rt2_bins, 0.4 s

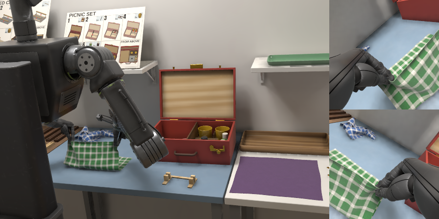R 361 -94 910, -3 32 -95, 99 11 1, 0, tips 14 34 105, 20 39 105, 5 38 105, -8 36 47, -18 35 43. L 361 121 911, -3 -20 -98, -97 26 -3, 0, tips 10 -41 104, 22 -39 104, 2 -45 107, -9 -36 47, -18 -35 43. Base. Camera -898 -758 1468, 90 32 -29, 30 -95 -8

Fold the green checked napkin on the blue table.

0 151 128 109 119 148 130 255 128 128 128 128 128 128 128 128 128 128 128 128 128 128 128 153 128 109 136 148 128 255 128 128 128 128 128 128 128 128 128 128 128 128 128 128 128 128 128 128
